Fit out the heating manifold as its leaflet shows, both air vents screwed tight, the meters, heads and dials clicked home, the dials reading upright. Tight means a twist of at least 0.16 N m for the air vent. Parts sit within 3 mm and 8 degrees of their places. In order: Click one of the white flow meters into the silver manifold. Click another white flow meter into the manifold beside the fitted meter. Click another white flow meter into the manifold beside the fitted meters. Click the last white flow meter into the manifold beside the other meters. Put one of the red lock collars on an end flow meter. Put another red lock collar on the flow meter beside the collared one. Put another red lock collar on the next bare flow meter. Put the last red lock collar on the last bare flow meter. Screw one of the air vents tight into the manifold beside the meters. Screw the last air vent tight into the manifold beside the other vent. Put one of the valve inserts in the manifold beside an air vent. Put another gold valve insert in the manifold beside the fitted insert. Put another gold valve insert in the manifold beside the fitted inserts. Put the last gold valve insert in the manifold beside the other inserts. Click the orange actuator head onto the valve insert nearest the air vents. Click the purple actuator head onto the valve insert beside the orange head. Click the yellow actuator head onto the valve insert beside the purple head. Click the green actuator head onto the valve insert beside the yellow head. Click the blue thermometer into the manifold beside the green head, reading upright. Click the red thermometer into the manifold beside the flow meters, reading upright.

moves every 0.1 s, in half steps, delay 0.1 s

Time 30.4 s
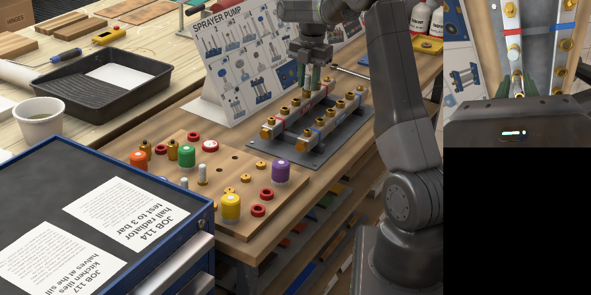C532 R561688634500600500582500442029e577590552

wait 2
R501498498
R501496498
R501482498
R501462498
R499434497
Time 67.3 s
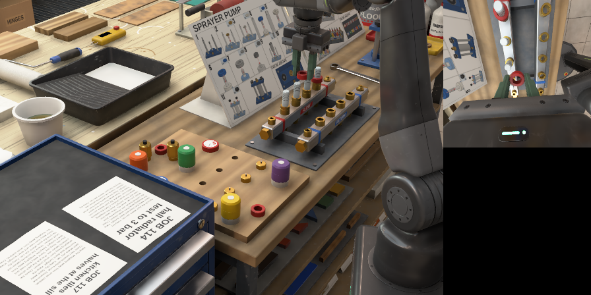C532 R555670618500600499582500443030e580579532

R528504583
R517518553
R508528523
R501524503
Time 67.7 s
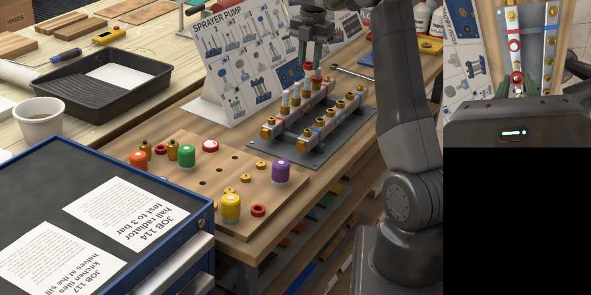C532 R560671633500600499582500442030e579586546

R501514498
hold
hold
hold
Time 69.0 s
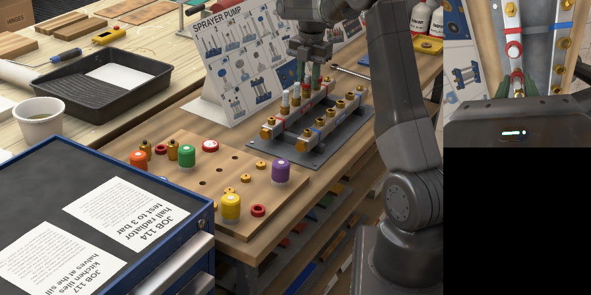C532 R560686634500600500582500443030e577589551

hold
R499500497500500500514
hold
hold
hold
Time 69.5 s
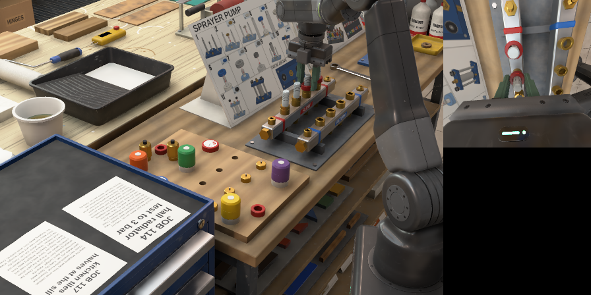C532 R560687634500600500582500443030e577589551

hold
hold
R501488498
R501474498
R501450498500500500503
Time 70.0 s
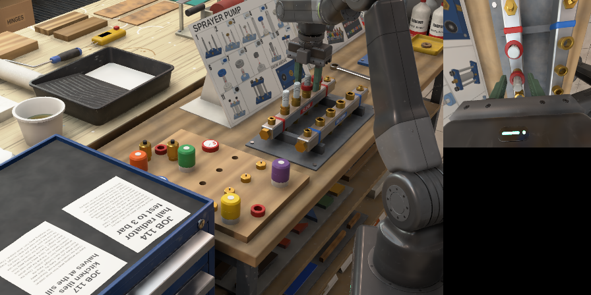C532 R560687633500600500582500443044e577589551

R500426496
R482422486500498500500
R449438468500494500500
R422466452500492500500
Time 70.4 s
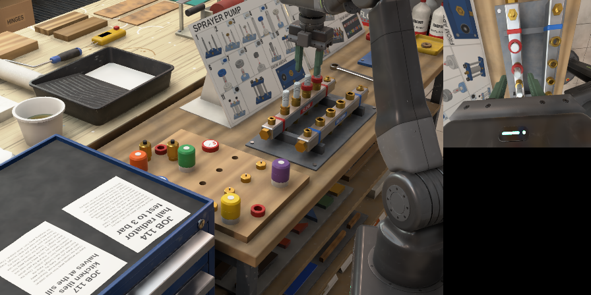C532 R559673633500600500582500443044e578586546

R410490445500490500500
R408506444500488500500
R408512444500486500500
R408512444500484500500
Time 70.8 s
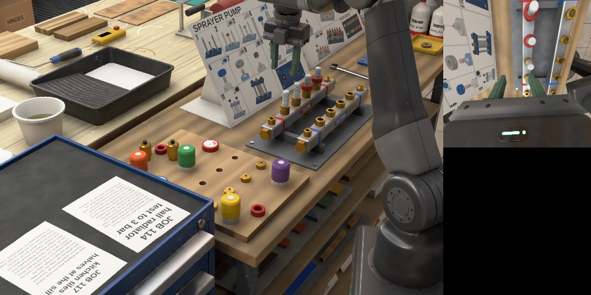C532 R540670622500600500586500449047e572584540

R408512444499484502500
R408510444499484502500
R408510444499484502500
R408512444500482500500
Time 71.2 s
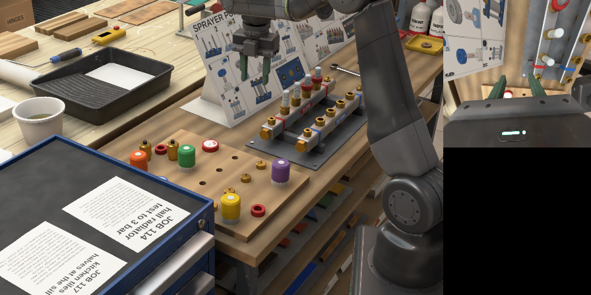C532 R520673611500600500592500460047e565585535

R410512445500482500500
R410512445499484502500
R409510442501484503500
R409510442501484503500
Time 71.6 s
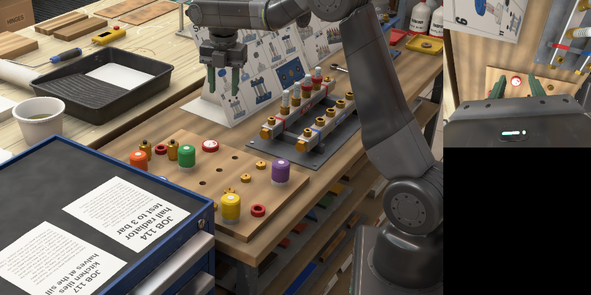C532 R500676599500600500596499472047e556587532

R409510442500484500500
R410512445500486500500
R410514445499488502500
R417520450499488502500
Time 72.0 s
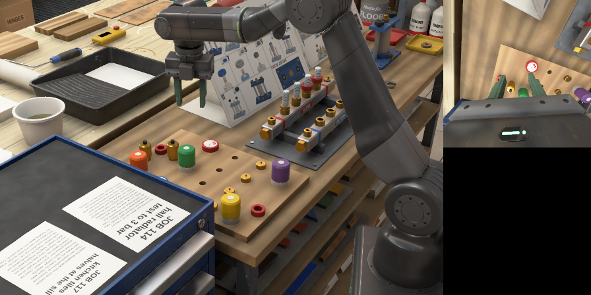C532 R480678588501600500599499483047e545592528

R429528457500490500500
R450532468500492500500
R476532484
R494526493
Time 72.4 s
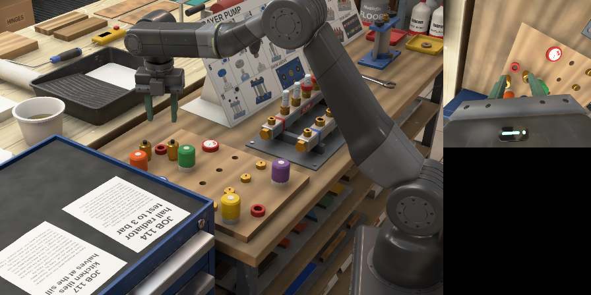C532 R464684579501600500600499491047e535598526

R501516498
R501508498
hold
hold
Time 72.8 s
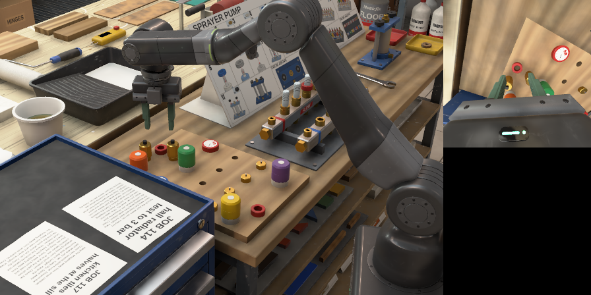C532 R463689578500600500600500491047e534600527

hold
R503504499
R503516499
R503534499
R501550498
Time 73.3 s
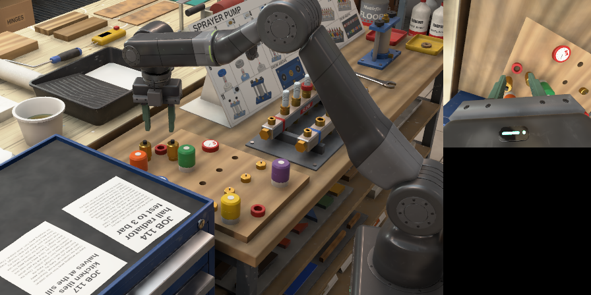C532 R463690578500600500600500491047e533600527

R503554499
R503550499
R503538499
R501524498501500503500
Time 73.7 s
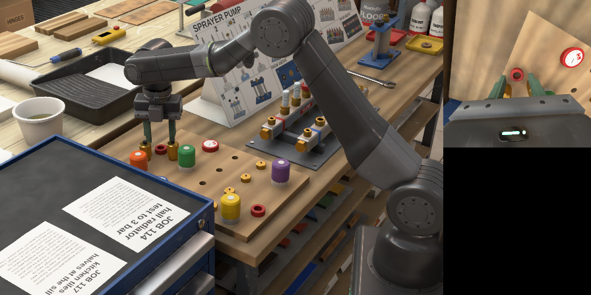C532 R463702578501600500600499491047e530603528

R501510498501500503475
R503502499500500500500
hold
hold
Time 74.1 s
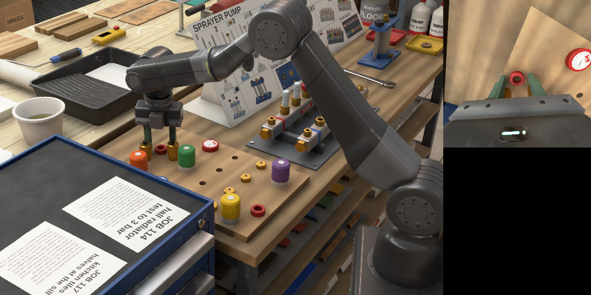C532 R463705578499600500600501491047e530604529

R501498498
hold
hold
R501498498500500500490
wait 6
R503482499
R503462499
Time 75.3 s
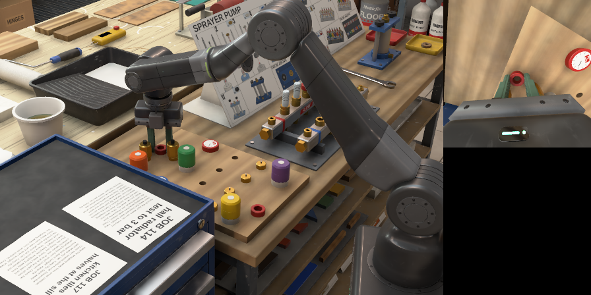C532 R463705578500600500600500491030e529604529

R503436499
R508418501
R533414514500504500500
R560426527500508500500
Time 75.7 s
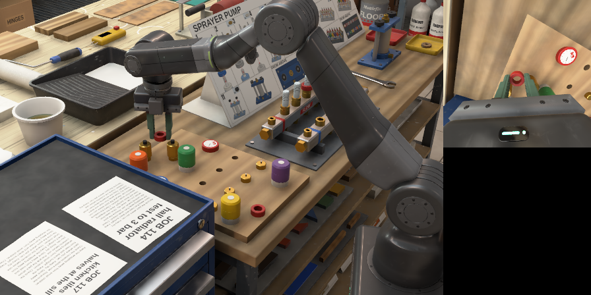C532 R464693579500600500600500491030e533600527

R580446538500512500500
R591466542500514500500
R596476545500516500500
R596480545500516500500
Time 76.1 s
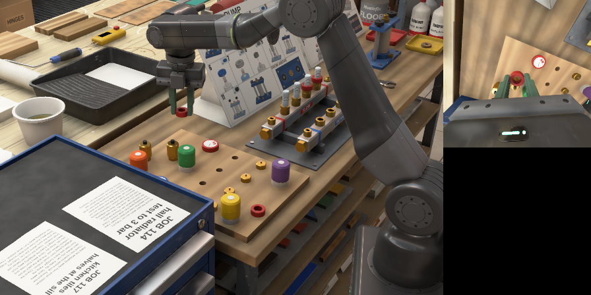C532 R479681586499600500599501483030e545592528

R596480545501516498500
R596480545501518498500
R596480545501518498500
R596480545500518500500
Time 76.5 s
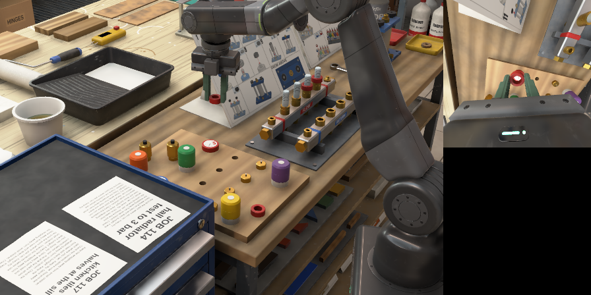C532 R497677595499600500596501473030e557586530

R596480545500520500500
R596480545501520498500
R596480545501518498500
R596480545500516500500
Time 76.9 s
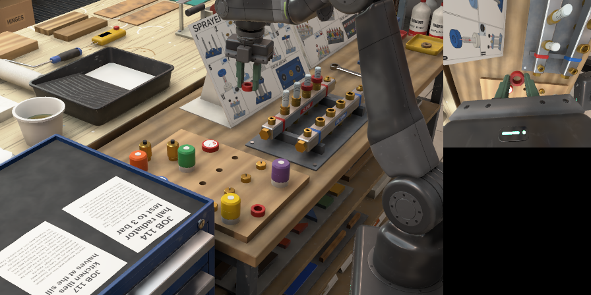C532 R521673606499600500590501457030e567583532

R596480545500516500500
R594484544501514498500
R585494540501512498500
R571508532501510498500
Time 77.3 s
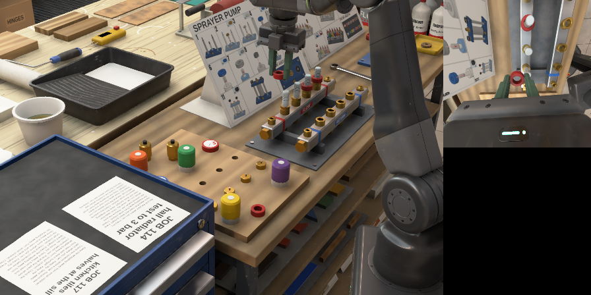C532 R541669616499600500585500447030e575581535

R544520519500508500500
R519526506
R504522500
R501512498
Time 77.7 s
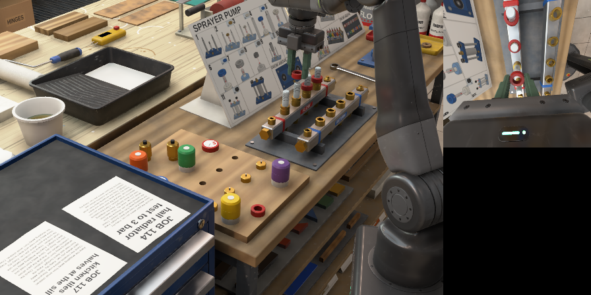C532 R552673621499600499582500442030e578582538

R499504497
hold
hold
R501498498
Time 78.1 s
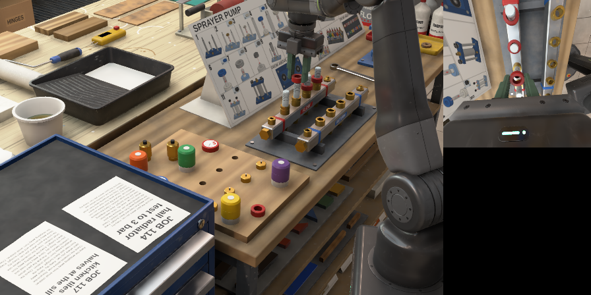C532 R551675621499600500582500442030e577582539

hold
R500506500
R502514501
R503524499
R502530496
R501540498
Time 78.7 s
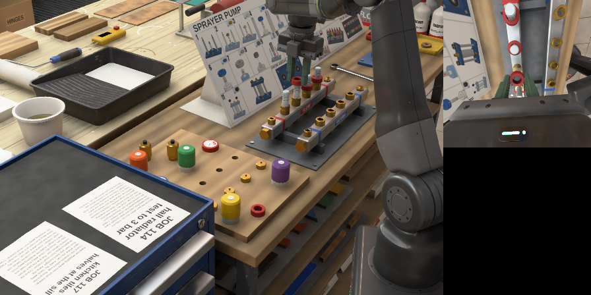C532 R552677621499600500582500442030e577583540

R501542498
R501532498
R501518498
R501506498503500499500
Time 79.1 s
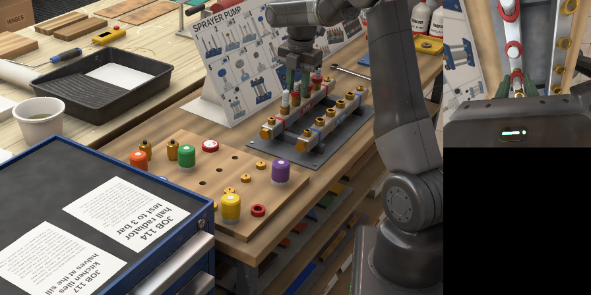C532 R552686621499600499582500442030e575585542

hold
hold
R501500498500500500515
hold
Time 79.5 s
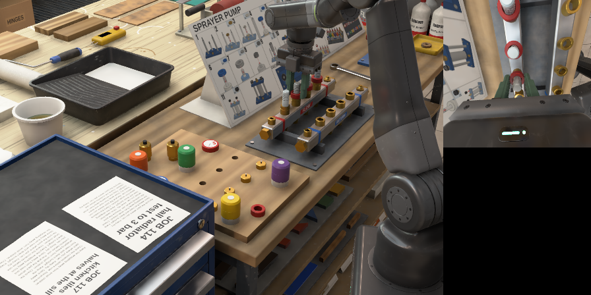C532 R552687621500600500582500442030e575585542

hold
hold
hold
hold
R499488497
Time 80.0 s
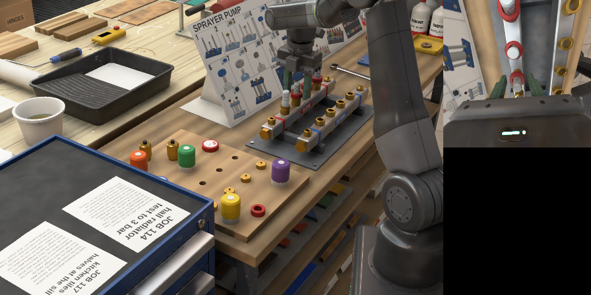C532 R552687621500600500582500442045e575585543

R501474498
R501452498500500500503
R502426496
R495422476
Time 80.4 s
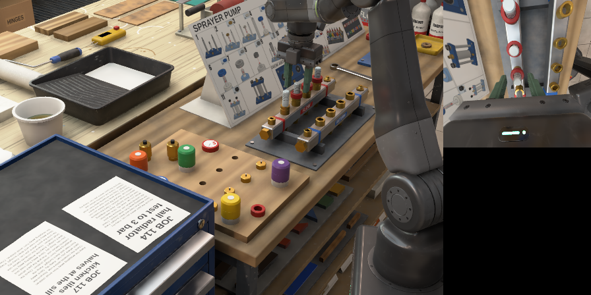C532 R552680621500600500582500442045e576584541

R485438442
R476466412
R473490400
R473506398
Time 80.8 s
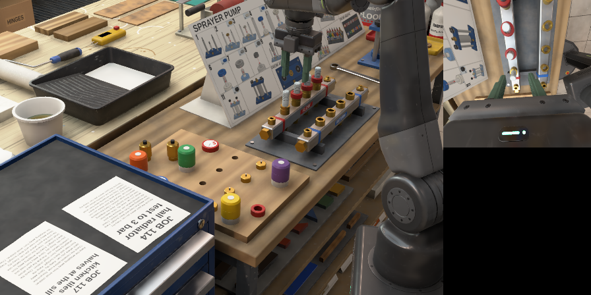C532 R548669608500600501582500442048e579578529

R473510398
R472510395
R472512395
R472512397
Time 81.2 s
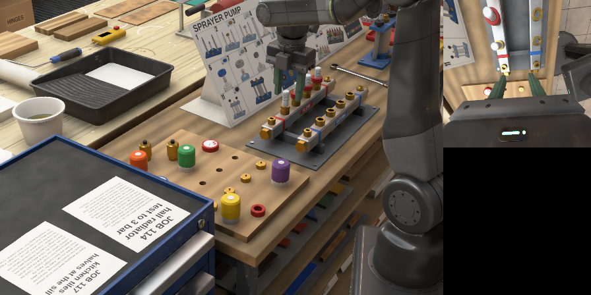C532 R541672586500600501582500442048e583574515

R472512397
R472512397
R474512396
R473512398
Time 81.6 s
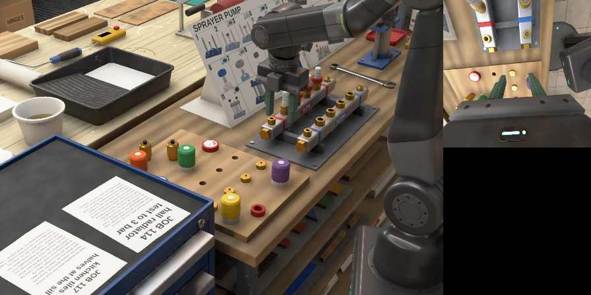C532 R535675564500600501582500442048e588571504

R472512397
R472512397
R472512397
R472514397
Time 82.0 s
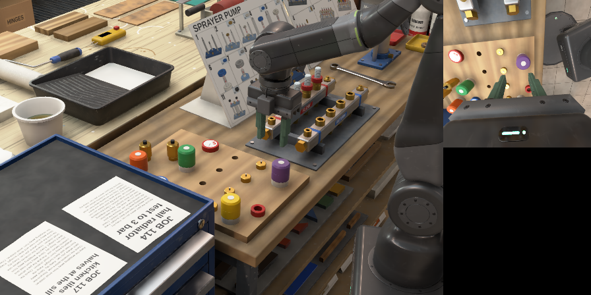C532 R529677542501600501582500442048e594571498

R471516399
R474522407
R477530421
R484534446
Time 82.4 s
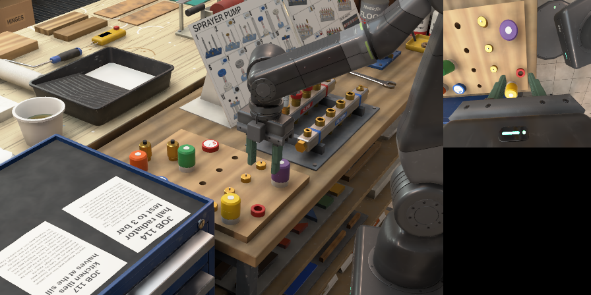C532 R523682521500600501582500442048e595570496

R492534473
R497528492
R498518499
R500508500
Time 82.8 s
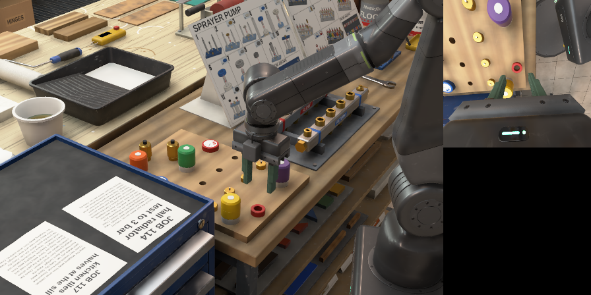C532 R521688516500600501582500442048e590571495

hold
hold
hold
R500506500
R500518500
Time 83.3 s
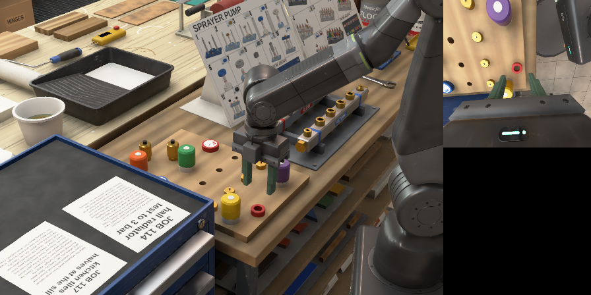C532 R521689516500600500582500442048e589571495

R500534500
R500550500
R500556500
R502554501
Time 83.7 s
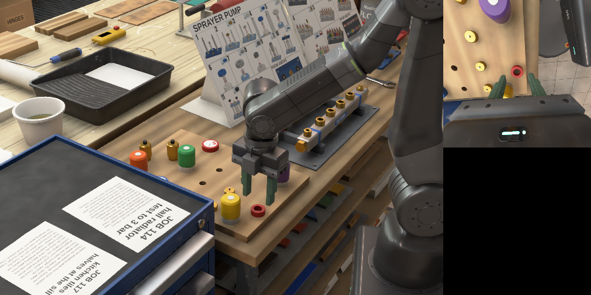C532 R521696516500600500582500442048e583572496

R502540501499500502500
R502524501
R500510500500500500475
hold
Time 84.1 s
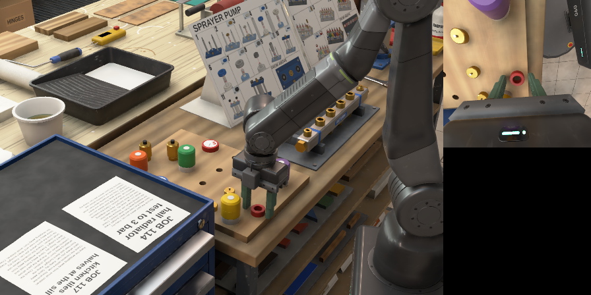C532 R521705516500600500582500442048e575573496

hold
hold
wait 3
R502500501499500502490
hold
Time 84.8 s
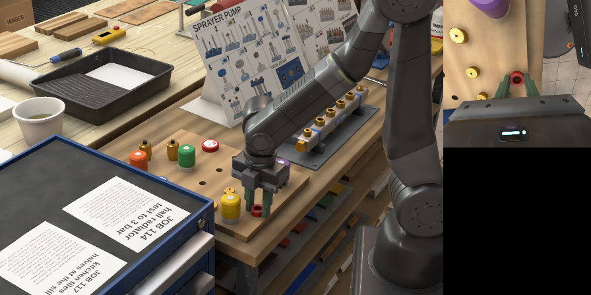C532 R521705516500600500582500442030e574574496

R502498501500500500500
hold
R501500498
hold
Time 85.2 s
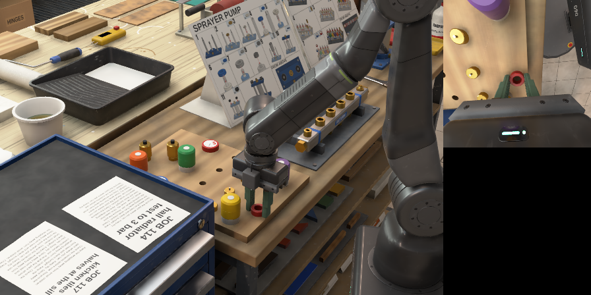C532 R521705516500600500582500442030e575573496

hold
hold
R500482500
R501462503
R504436510
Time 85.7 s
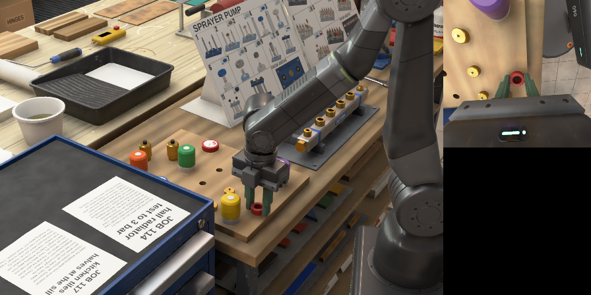C532 R521703516500600500582500442030e576573496

R508420523
R514426554
R519446584
R520462602
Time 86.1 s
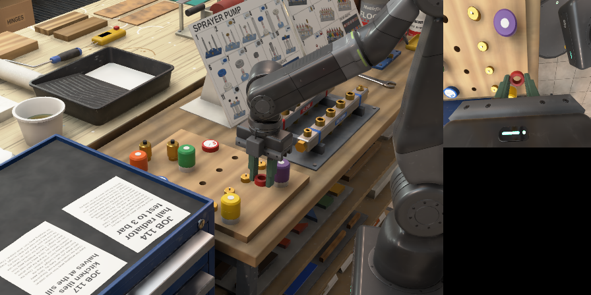C532 R524688524499600500582500442030e589571496

R522472607
R524476608
R524476608
R526476609
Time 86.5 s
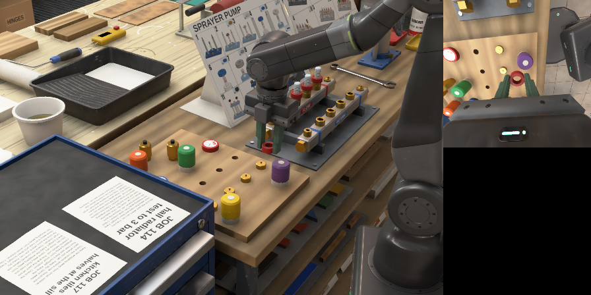C532 R529681547499600499582500442030e590571500

R525476610
R523476610
R524476608
R524476608
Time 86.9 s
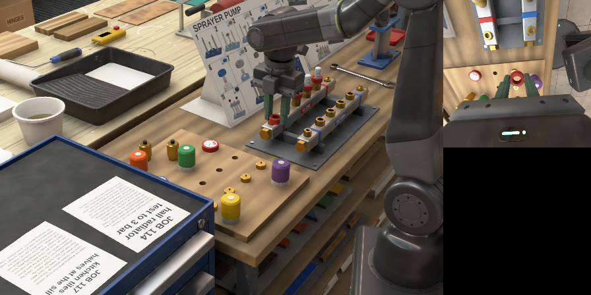C532 R534676570499600499582500442030e586572506

R524476608
R524478608
R523480605
R523488596
